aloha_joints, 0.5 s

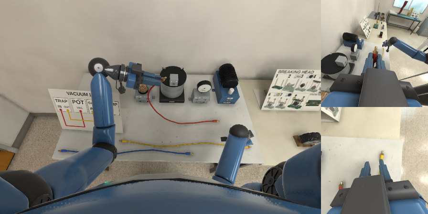R joints 31 -12 107 -27 -71 51, 347 -487 98, 12 -57 -81, -98 -21 0, 28. L joints -1 20 112 74 -102 -49, 500 -5 433, 1 -94 -34, -100 0 0, 14. Torso joints 838. Base. Camera 98 -3 897, 51 -2 -86, -3 -100 0
[-0.024, 0.348, 1.961, 1.288, -1.783, -0.860, 0.14, 0.538, -0.213, 1.869, -0.475, -1.238, 0.886, 0.30, 0.838, 0.000, 0.000, 0.000]

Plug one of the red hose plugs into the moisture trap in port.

[0.159, 0.249, 1.855, 1.316, -1.839, -1.093, 0.00, 0.544, -0.217, 1.864, -0.469, -1.223, 0.888, 0.30, 0.838, 0.000, 0.000, 0.000]
